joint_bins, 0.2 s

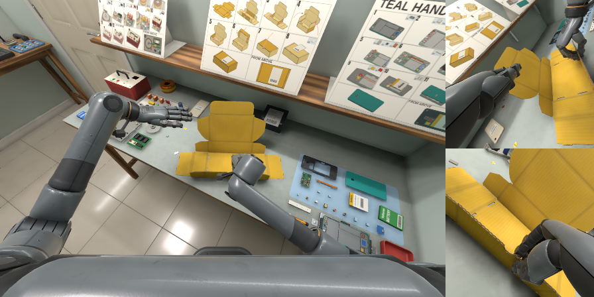R joints 3 23 -49 116 -8 -80 51, 438 -58 850, -8 -2 -100, 99 7 -8, 0, tips 16 38 123, 24 52 124, 6 51 122, -13 48 120. L joints 15 40 -6 108 77 -75 -42, 558 211 982, 13 -19 -97, -40 89 -22, 26, tips 59 -102 76, 33 -141 99, 6 -149 106, -22 -143 99. Torso joints 725. Base. Head 0 54. Camera 119 0 1470, 58 0 -81, 0 -100 0

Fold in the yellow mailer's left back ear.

128 128 128 128 128 128 128 0 128 128 128 128 128 128 128 128 128 128 128 128 128 128 128 128 128 128 128 0 119 139 137 126 142 138 128 200 107 135 200 123 128 128 128 128 128 128
